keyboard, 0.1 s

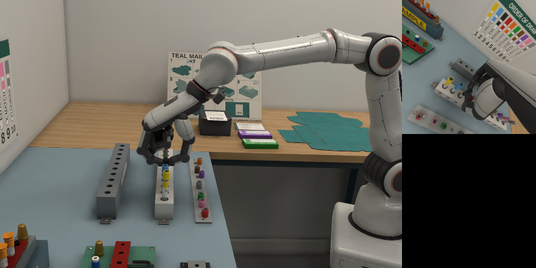R -65 413 922, 4 100 1, -100 4 -7, 2, tips 24 50 154, 26 82 156, 9 64 89, -15 61 79, -32 59 72. Camera 514, 2 33 94, 100 -6 0

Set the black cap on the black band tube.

> d1 j1 x2
